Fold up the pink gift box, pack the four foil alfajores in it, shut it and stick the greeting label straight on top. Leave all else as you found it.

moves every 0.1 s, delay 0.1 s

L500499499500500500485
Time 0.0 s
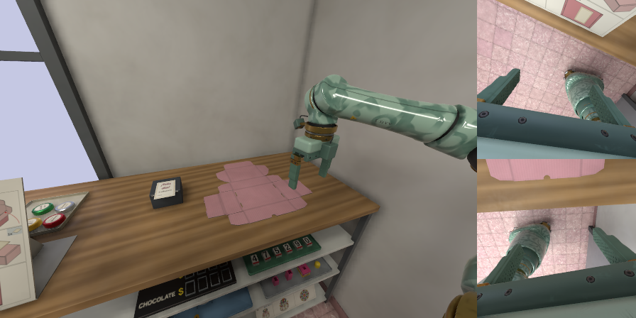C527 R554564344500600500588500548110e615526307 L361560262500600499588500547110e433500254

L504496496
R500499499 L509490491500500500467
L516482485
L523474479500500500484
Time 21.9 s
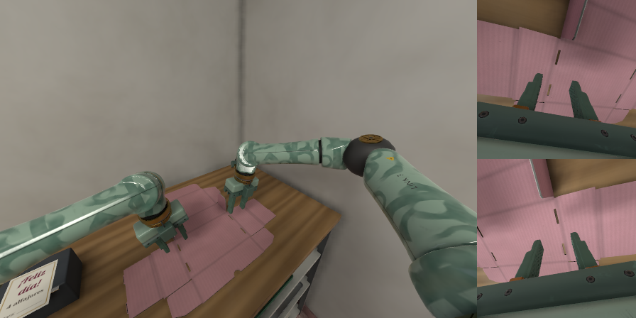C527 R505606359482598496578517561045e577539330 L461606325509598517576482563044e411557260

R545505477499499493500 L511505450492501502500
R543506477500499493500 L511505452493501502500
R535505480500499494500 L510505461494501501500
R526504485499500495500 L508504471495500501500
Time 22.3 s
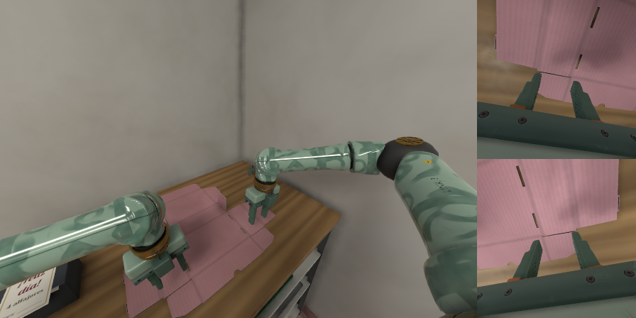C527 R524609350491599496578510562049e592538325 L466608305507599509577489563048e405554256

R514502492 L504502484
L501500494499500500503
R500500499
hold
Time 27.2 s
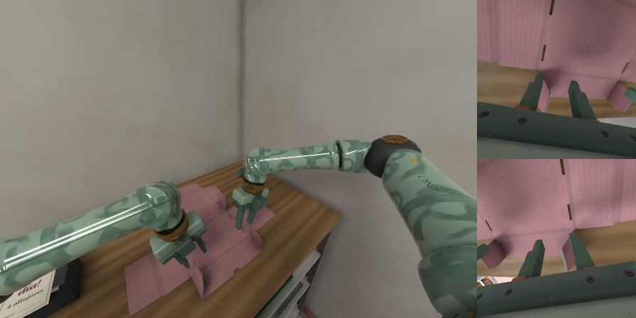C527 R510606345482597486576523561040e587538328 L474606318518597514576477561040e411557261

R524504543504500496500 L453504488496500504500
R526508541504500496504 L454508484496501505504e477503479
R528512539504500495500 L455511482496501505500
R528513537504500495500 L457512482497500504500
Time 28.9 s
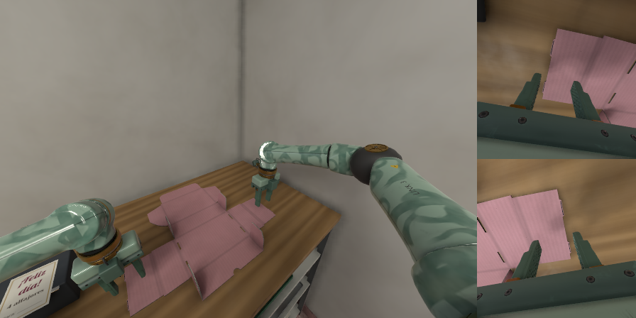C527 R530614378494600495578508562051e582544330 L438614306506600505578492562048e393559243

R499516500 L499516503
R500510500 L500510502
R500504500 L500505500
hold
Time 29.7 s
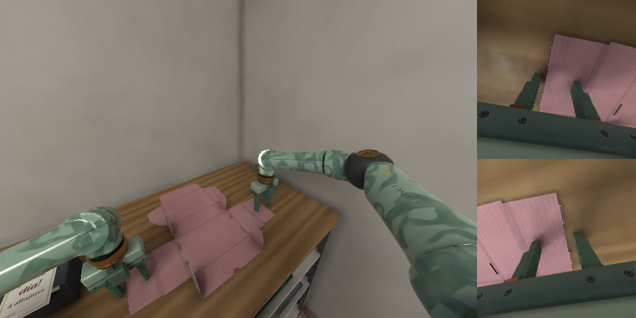C527 R529621379494600496579507561052e580547330 L437621308505600505579493561049e395563245

R494499495 L508500506
R495492496e501493499 L506493504
R494483496499500502497e502489499 L506484504502500498500
R491476494498500504500 L509476505503500496500
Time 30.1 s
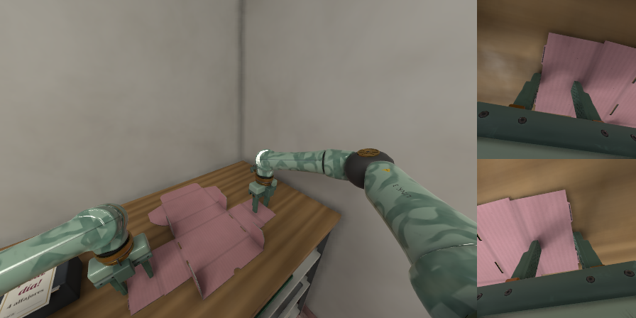C527 R528620377495600496579507561053e581546330 L439620309505600504579494562050e397562247

R487474490497499505500 L512472507504501495500
R485477489496499505500 L515476509503501495500
R486483490497500504509 L513482509502500496510
R496493498499500501500 L504492502501500499500
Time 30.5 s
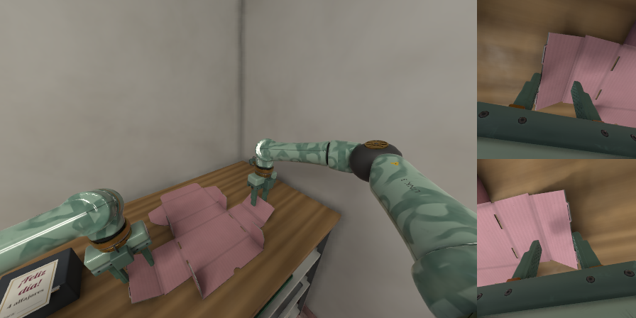C527 R525609375492599494578511561050e581541330 L442610312509599507578489561050e397557248

R509502507501499499510 L492502493500500501505
R513508509501499499500 L487508489499500502500
R512511508501500499500 L488511490
R507508505 L494507494499500501500
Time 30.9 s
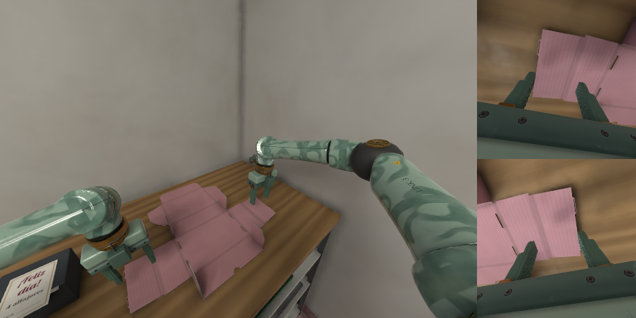C527 R526609376492600494578510562065e582542329 L440609310508599506578490561065e396556247

L498502498
hold
hold
R500509499 L502509501501500499500
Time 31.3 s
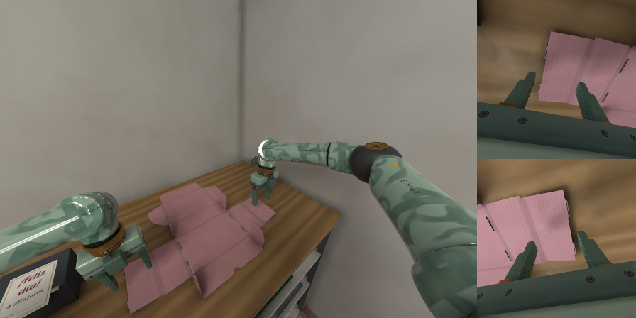C527 R528611377493600494578509562065e582543330 L439611309507600505578491561065e395557245

R500518500499500501500 L503518502
R500521500 L503521501e503518499
R499517499 L502517501
R496509496 L504510502
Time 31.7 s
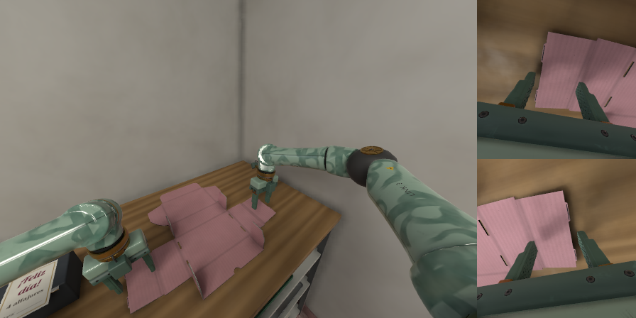C527 R528618377492599493578511561065e581546330 L440617310508600506578490561065e396562245

R494501494 L506501504
R494492495 L506492504501500499500
R495485496 L505485504
R493478494499500502500 L507477505502500498500
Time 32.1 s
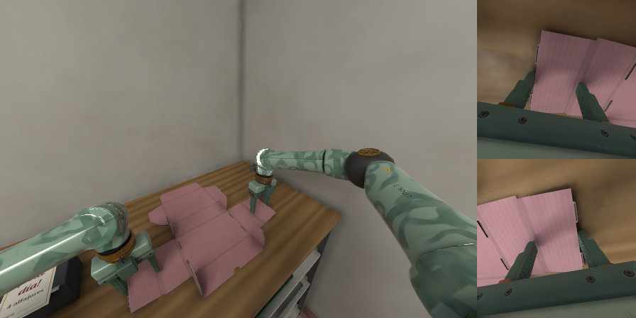C527 R526619376492599494578510561065e581546330 L441619311508599506578490561066e397563247

R490472492497500504500e501486499 L510472507503500497500
R487468489495500506500 L514468510504500494500
R483465487494500507500 L517465512505500493500
R478464483494500508500 L522464516506500492500
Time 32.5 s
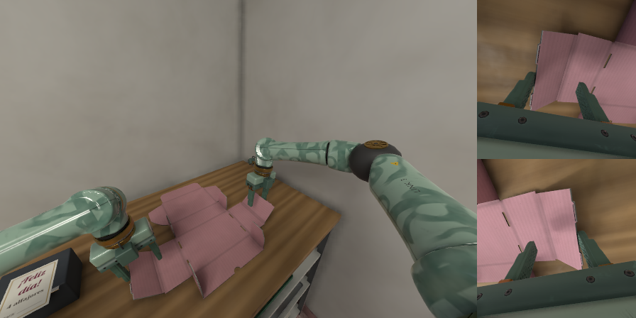C527 R523608373488599491578515561065e581541330 L445608314512599510578485561066e397558249

R474465480494500508500 L526465519506500492500
R473470479494500508500 L527470521506500492500
R472476479494500508500 L528476521506500492500
R471483477494500507500 L529483521505500493500
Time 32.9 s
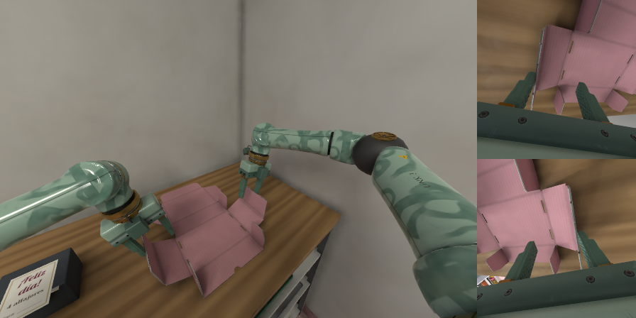C527 R513594366477596483576529559065e581537329 L454594322523596517575471559065e401553253

R475489480 L525489519504500495500
R498498498500500500500 L502498501501500500500
R523506518502500497500e506500498 L477506482498500504500
R537512527504500495500e509502498 L464512471496500506500
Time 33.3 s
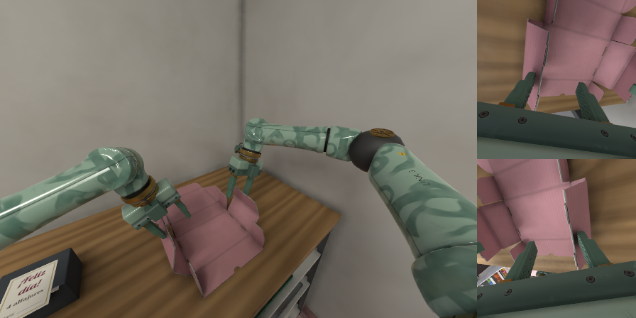C527 R505589360473594479574535557065e579535329 L462589327528594521574465558065e406552257

R539514529506500493500e507503499 L462514470495500507500
R535506526506500492500 L466506473494500508500
R528497520506500491500 L472497478493500508500
R517494512505500494500 L483494487495500506500
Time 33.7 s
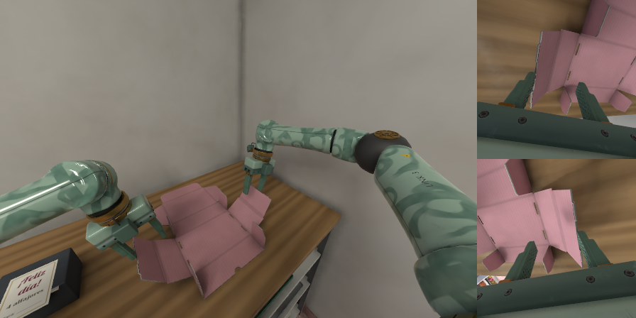C527 R520593371481597485577524559065e582536329 L448593316519597515576476560065e397551248

L494497494
hold
hold
hold
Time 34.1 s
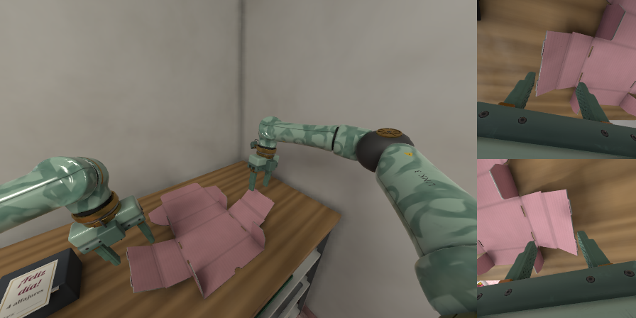C527 R524592374486598489578518560065e582535328 L444592313514598511577482561065e395548247

hold
L499500500
hold
hold
L500499499
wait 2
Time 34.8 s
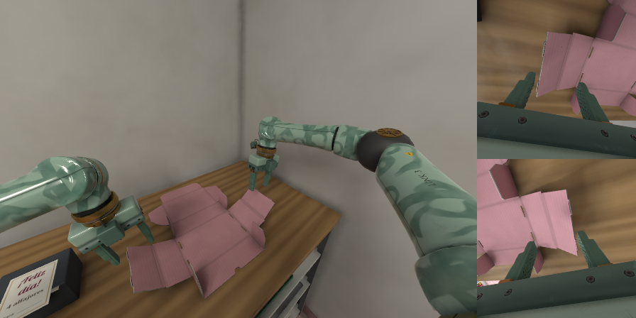C527 R524592374486598489578518560065e582535328 L443592313514598511577483561065e395548247

R504499493500500499495 L506494503500508502500e507500508
R508499485501500499486 L513488508500517503497
R514499477501500499500 L525488515501527505500
R516498471501500498490 L534492521501534507500
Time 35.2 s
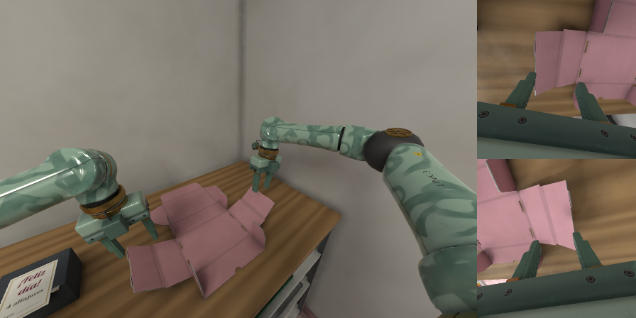C527 R526592370487599490578516560051e586534327 L447589315512599509587485547062e398547250

R517498468502500498500 L539498524500538507500
R516499467502499498490 L539503524499539507500
R513501465501500497500 L538508523499539506500
R510504464500500497490 L535514522500538505504
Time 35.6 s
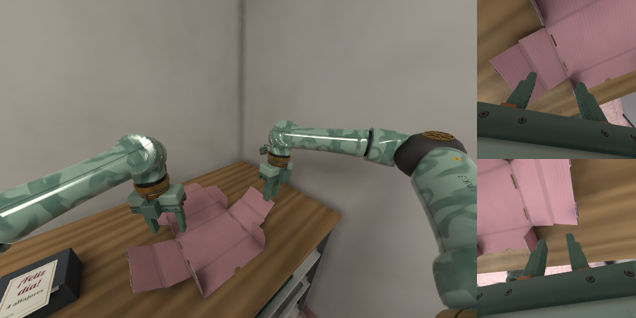C527 R533592357490599494578512561031e598534322 L463589325504600502600496493062e416546264

R505508465501500497500 L527527517500537503500
R500510466501500498490 L519540512500535501506
R496512466501500498500e504499497 L512548507501531500500
R494515467501500497495 L508549505501528500503
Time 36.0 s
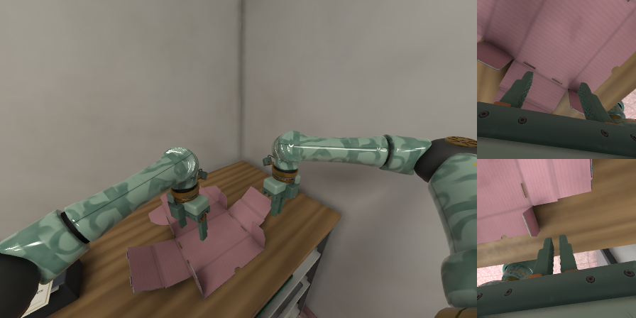C527 R535596343494600496579507561011e605536318 L473602332501600499583499444072e434555271

R493517469 L505541503501522500500
R493520471501500498495 L503531502501516500500
R492524478502500498500 L501521501
R492528486502499498500 L500515500501502500500
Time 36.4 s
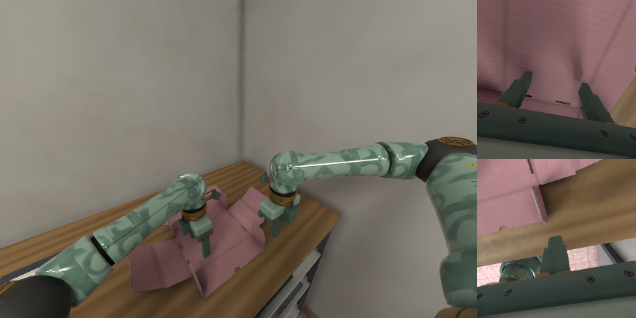C527 R532604330497600498579503561000e604536318 L475618334500600499563499422075e440566271

R494526493501500498500 L500511499
R496519497 L500510499
R498510500 L500510499
hold
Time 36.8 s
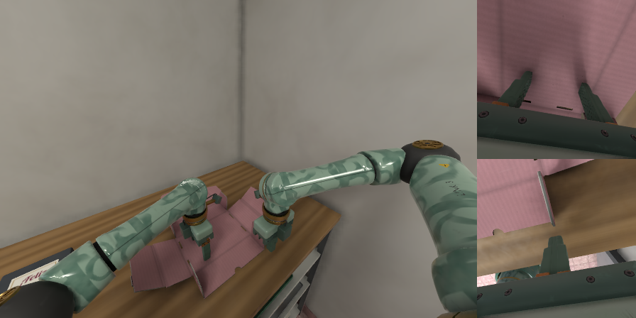C527 R529614328500600500579500561000e599539323 L475621334499600501563502422075e440569271

hold
R500500501
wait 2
R499500502
R499501502
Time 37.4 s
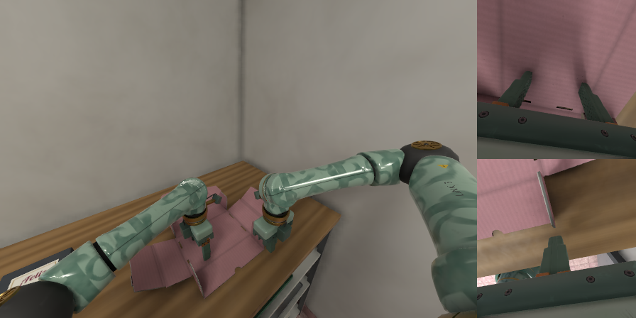C527 R529614328500600500579500561000e599539323 L475620334499600501563502422075e440569271

hold
hold
hold
R496500506
R493499511
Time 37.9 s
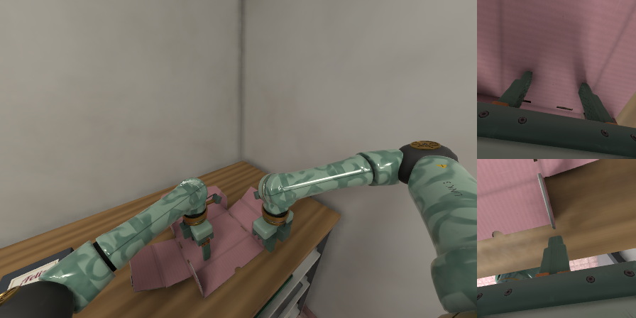C527 R529614328500600500579500561000e599539323 L475620334499600501563502422075e440569271

R492491512
R492483512
R490479514
R486479519
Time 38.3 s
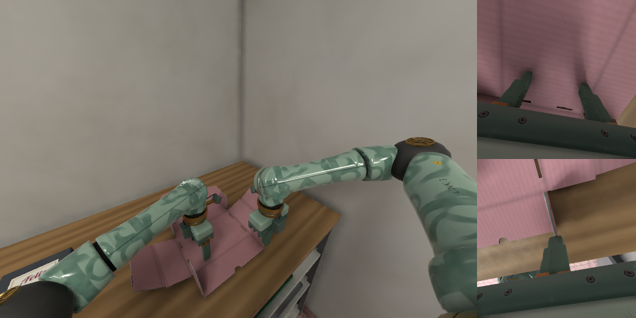C527 R526611332500600500579500561000e596538324 L475620334499600501563502422075e440569271

R482482525
R501503499500500500500 L499501502500500500500
hold
hold
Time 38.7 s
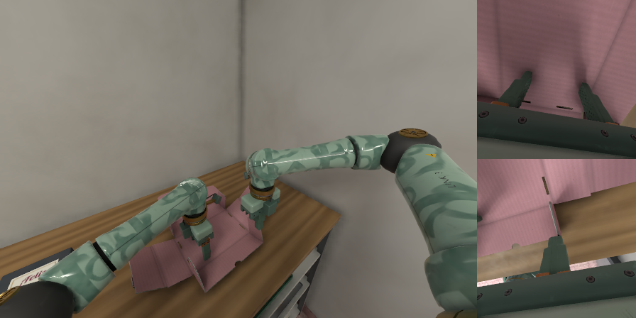C527 R523605337500600499579500561000e593535325 L475620334499600502563502422075e440569271

hold
hold
hold
R507502497500496500500 L500504499499500499500
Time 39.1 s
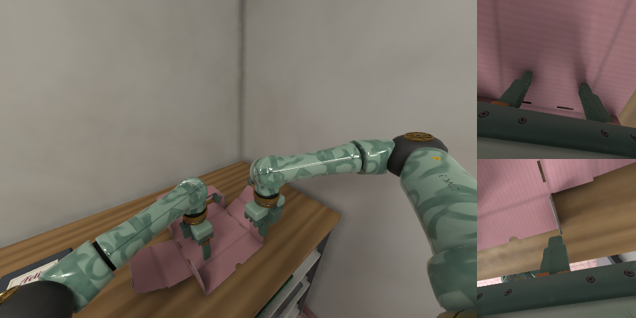C527 R524606335500600499579501561000e594536324 L475620334499600501563502422075e440568270

R514506494500494500500 L500507499498500499500
R512514494500495500500
R505520497
R499515502
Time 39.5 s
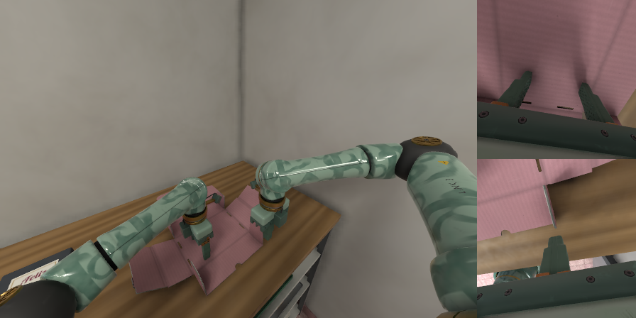C527 R528609333500600500576501565000e597538323 L474620335499600501562502422075e440569271

R496506505
R495495507
R493486508
R490480512
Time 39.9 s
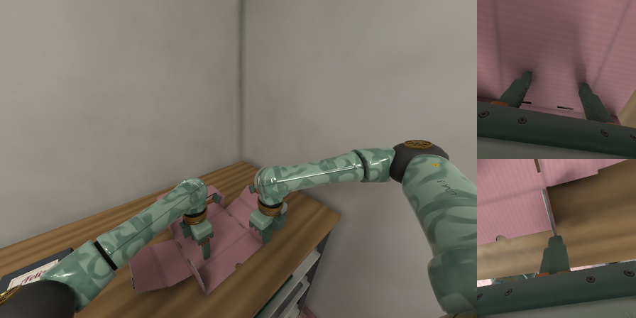C527 R527612335500600499575500566000e596539324 L475620335499600501562502422075e440569271

R486478517
R482482523
R478488526501500500500
R476496528
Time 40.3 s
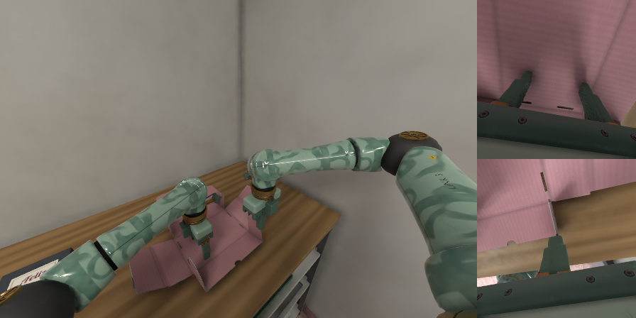C527 R521603341500600499575501566000e591535326 L474620335499600501563502422075e440569271

R477503528
R480510525
R484515521
R489516515
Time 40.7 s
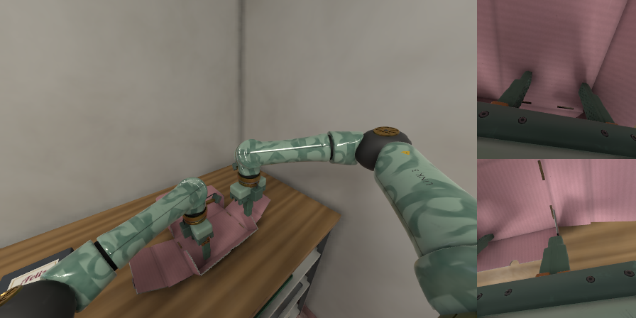C527 R512602351500600500575500566000e580534330 L475620335499600501563502422075e440569271

R493515509
hold
hold
hold
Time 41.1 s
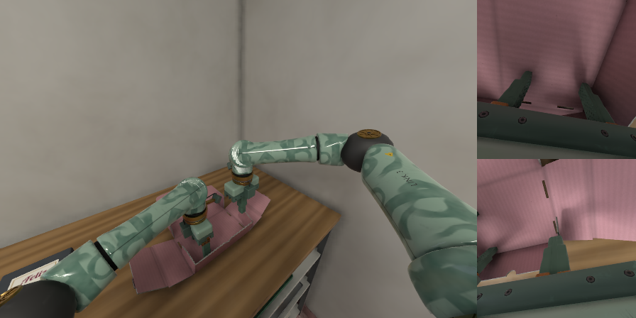C527 R508604356500600501575500566000e575536331 L475620335499600501563502422075e440569271

R499510502
R497510505
R495510506
R496510506
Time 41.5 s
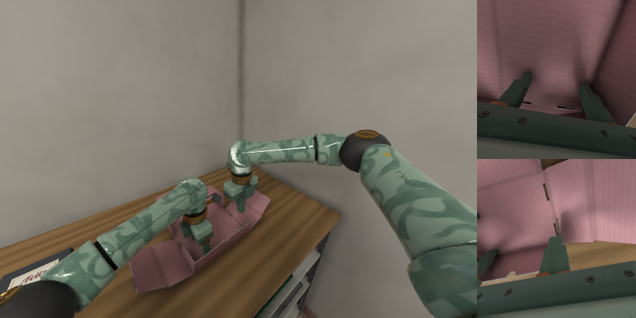C527 R507604357500600501575500566000e574536331 L475620335499600501563502422075e440569271

R498508504
hold
hold
hold
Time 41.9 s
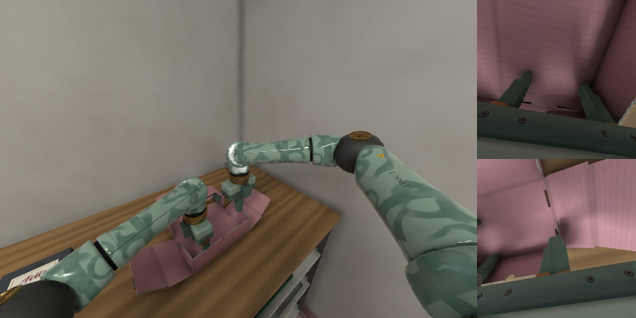C527 R506605359500600500575500566000e571537332 L475620335499600501563502422075e440569271

R500496500500500500500
R498486503501500501500
R487481516503500503500
R476484529504500503500e475494502
R469489536504500503500
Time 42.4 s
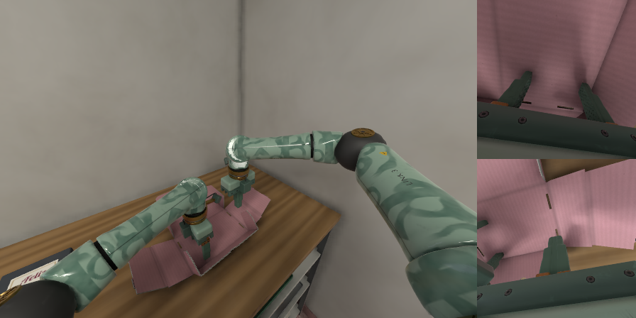C527 R504600361498600502575500566000e570535331 L474620335499600501563502422075e440568271

R467492538504500504500
R467497538505500504500
R467502538505500504500
R469505535505499503500
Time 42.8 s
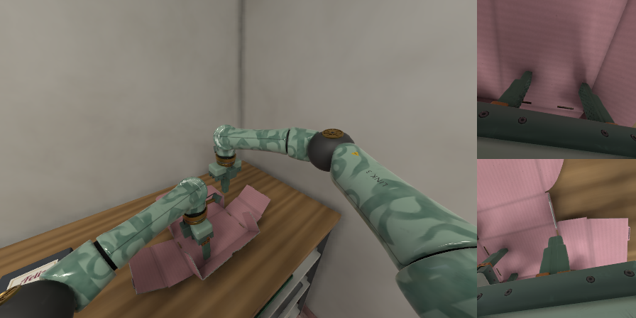C527 R490596376493599508575500566000e554537332 L475620335499600501563502422075e440568271

R473506531504499503500
R478513526504500503500
R484528519505500504500
R490537513506500503500
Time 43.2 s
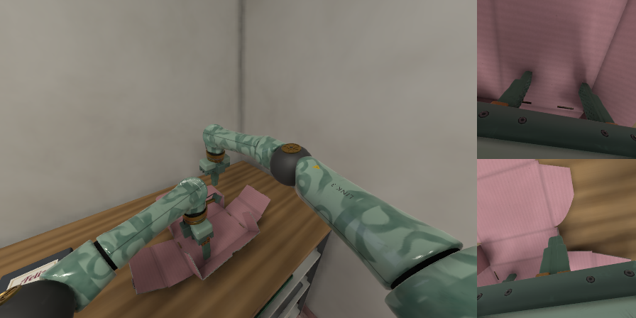C527 R479599389488599512575501566000e532544327 L475620335499600501563502422075e440568271

R495534507505500503500
R498524503
R500513502
hold
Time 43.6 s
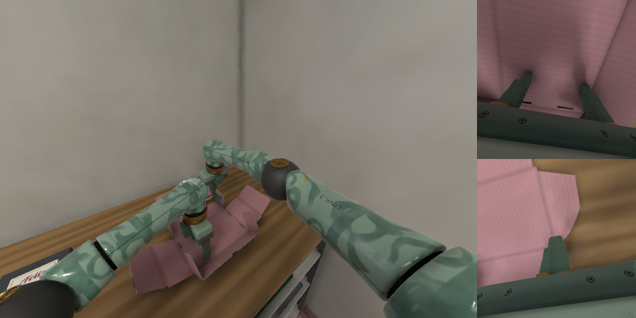C527 R476612392484597517575500566000e530552327 L475620335499600501563502422075e440568271

hold
hold
hold
R503500497
R507499493501499500500e528488511
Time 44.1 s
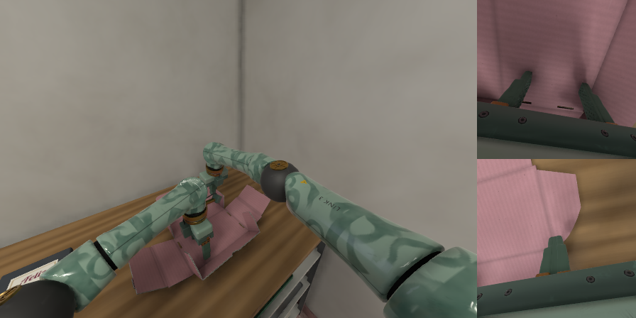C527 R476613392484597518575500566000e530553326 L475620335499600501563502422075e440568271

R510493490501499501500
R511487489501500502500
R512483487501500502500
R514482484501500502500
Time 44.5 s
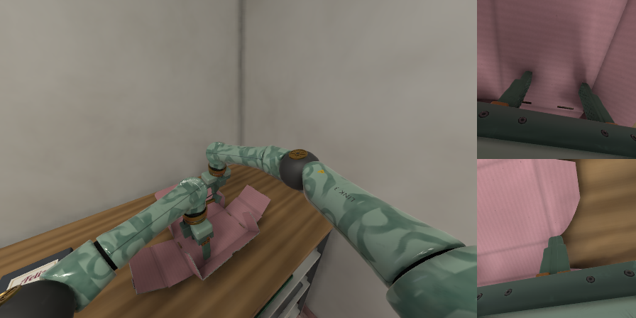C527 R479610389483596520574500567000e543546331 L475620335499600501563501422075e440568271

R516484482502500502500
R518487481502500502500
R519494480501499502500
R519500480501500502500
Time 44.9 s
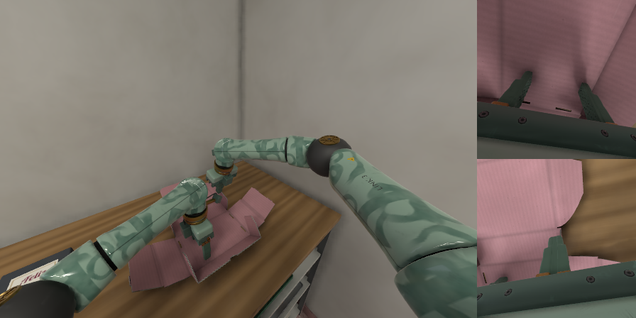C527 R486602382479595524574499567000e559539333 L475620335499600501562502422075e440569271

R518506480501500501500
R518511480500500501500
R517516482500500501500e521501497
R514520486
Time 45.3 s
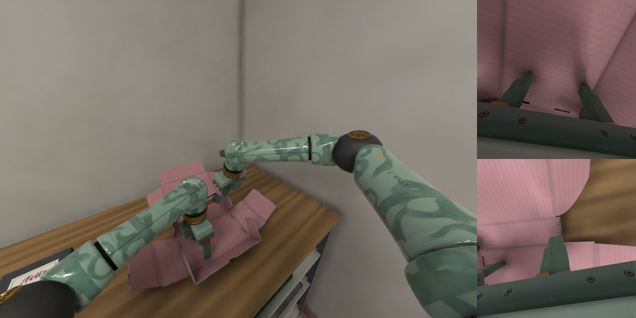C527 R492600374475592529574500567000e572537332 L475620335499600501562501422075e440569271

R509520492498500499500
hold
hold
hold
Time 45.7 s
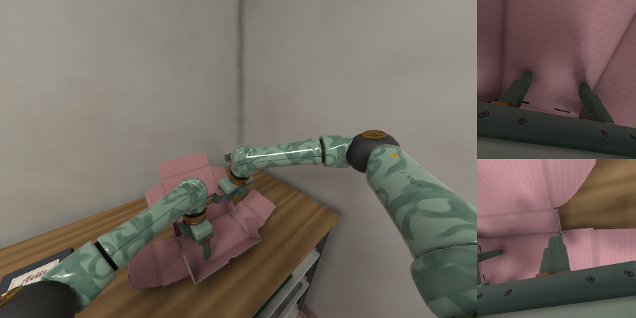C526 R496601370473592529574500567000e577536331 L475621335499600501562502422075e440569272

R505517499
R510518493
R513518490
R512517491
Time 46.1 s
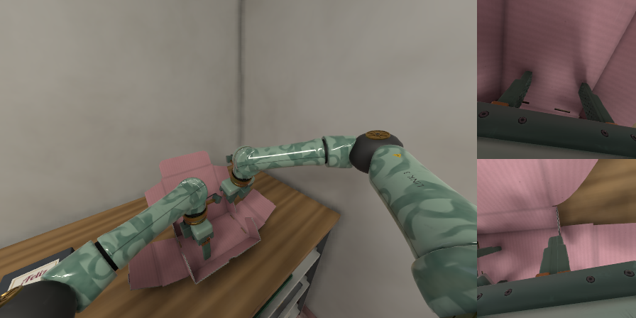C526 R498602367474592529574500567000e580536330 L475621335499600501562502422075e440569271

R510516491
R509514492
R505509495
hold
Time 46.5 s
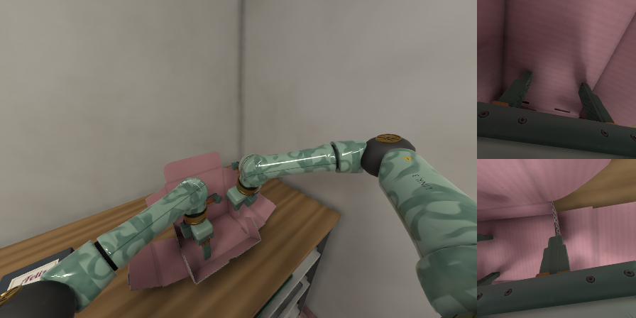C527 R503607362474592528574500567000e585538329 L475620335499600501562501422075e440569271

R500504501
hold
L498506499498499499505
L498500497499500500500
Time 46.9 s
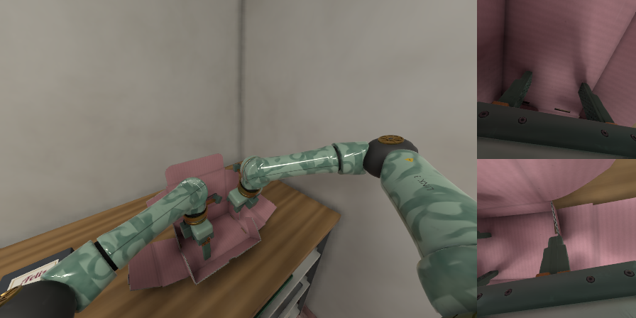C527 R504607361474592528574500567000e586538328 L475620335499600501562501422075e440569271

L498491494501501501511
L498476491502501502500
L499466488504502503510
R500503502500500500500 L501465483504503503500
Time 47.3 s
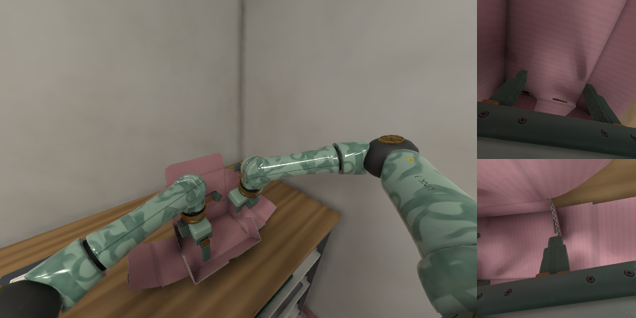C527 R504607361474592528574500567000e586538328 L474614332497600504561505421099e436567270

L502469478504503503508
L499476473504503504500
R499503501 L495486471503502504500
L488499476501501502500
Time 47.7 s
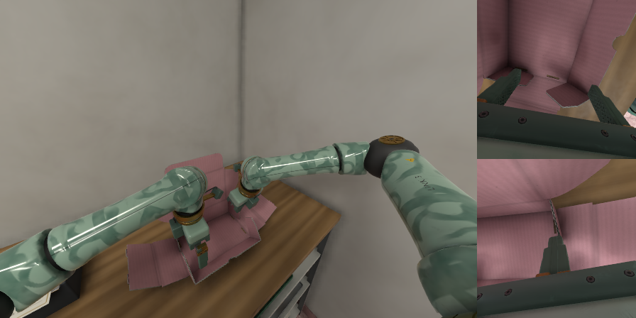C527 R504607361474592528574500567000e586538328 L475602322492599512557514419107e427560268

L482509485
L482508499498500499500
L486503511496500497503
L487500519492500494500
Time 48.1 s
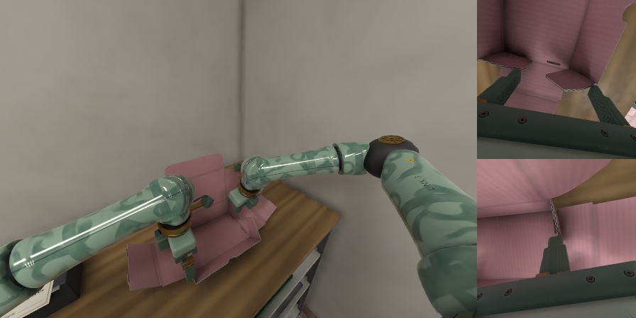C527 R504607361474592528574500567000e586538328 L468604318492599511556514419107e419561265

L486501521489500493500
L489502517490500493500
L493503511493500495487
R500502501 L495504508
